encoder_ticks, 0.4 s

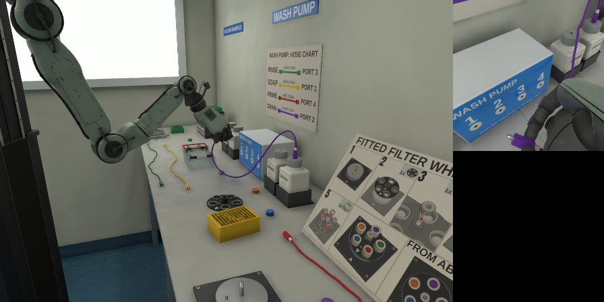R joints -39 15 113 -12 -98 81, 540 349 146, 4 56 -83, 79 -52 -32, 1, tips 22 41 128, 26 68 131, 8 54 76, -14 52 68. Torso joints 753. Base. Camera 642 -867 458, -6 96 -29, 100 6 -1
1610,2223,3328,1908,931,2967,1,22,41,128,26,68,131,8,54,76,-14,52,68,753,0,0,2048

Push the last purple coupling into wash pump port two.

1580,2287,3184,1836,853,3176,0,24,51,124,27,57,125,8,54,75,-14,51,68,753,0,0,2048
